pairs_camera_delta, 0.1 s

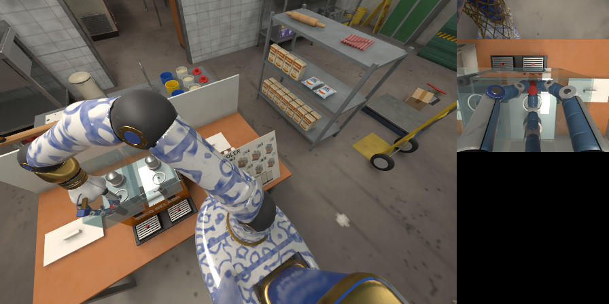R -399 185 552, 13 70 70, -99 9 10, 13, tips 0 -15 146, 12 7 146, -13 7 146. Base. Camera 878, 0 -55 -84

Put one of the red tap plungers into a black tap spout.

position x=+1 y=+7 z=+9 rotation rx=+0.5 ry=-0.4 rz=+0.3 grip=-13 thumb thumb_x=+0 thumb_y=+8 thumb_z=-4 index index_x=-10 index_y=-6 index_z=-6 middle middle_x=+10 middle_y=-6 middle_z=-5 | base forward=+0 left=+0 turn_left=+0.0
